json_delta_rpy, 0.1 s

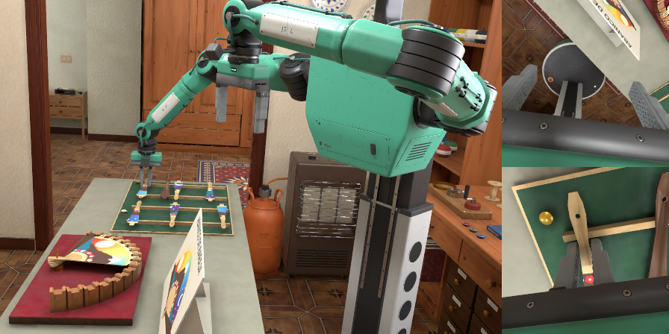R 187 -883 27, 1 -1 -100, -79 61 -1, 15. L 499 -8 460, 0 0 -100, 0 -100 0, 110. Base. Camera 1213 806 672, -65 -70 -27, -74 66 7

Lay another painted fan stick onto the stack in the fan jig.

{"right": {"position": {"x": -0.3, "y": 0.7, "z": 14.9}, "grip": 0.00}}
